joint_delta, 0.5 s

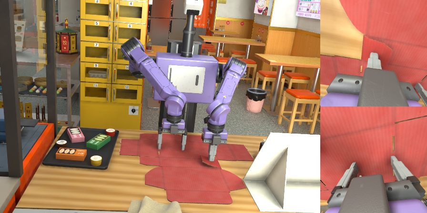R joints 123 12 39 89 -31 -65 65, 526 -86 15, 0 0 -100, 3 -100 0, 94. L joints 113 -7 23 50 1 -78 48, 634 74 27, 0 0 -100, 3 -100 0, 0. Torso joints 624. Base. Camera 1853 -227 650, -95 6 -32, 3 100 8

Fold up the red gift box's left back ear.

R486497497493495508496500 L719618482900407685475500
